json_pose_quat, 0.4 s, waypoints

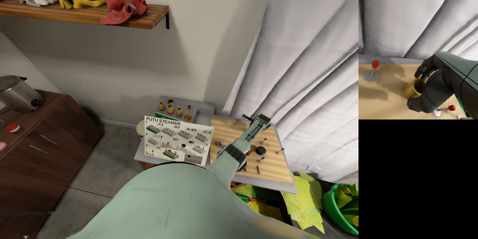R 568 -576 839, 1 0 -100, 56 -83 0, 56, tips 20 18 148, 31 94 150, 8 94 150, -13 49 80. Base. Camera 104 27 1628, 60 -6 -80, -7 -100 2
{"arm": {"position": [0.568, -0.576, 0.839], "rotation": [0.000, -0.955, -0.296, -0.003], "gripper": 0.056, "thumb": [0.020, 0.018, 0.148], "index": [0.031, 0.094, 0.150], "middle": [0.008, 0.094, 0.150], "ring": [-0.013, 0.049, 0.080]}, "base": [0.000, 0.000, 0.000]}

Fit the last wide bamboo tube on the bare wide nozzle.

{"arm": {"rotation": [0.000, -0.955, -0.295, -0.003], "gripper": 0.047, "thumb": [0.020, 0.023, 0.148], "index": [0.031, 0.089, 0.150], "middle": [0.009, 0.089, 0.150]}}
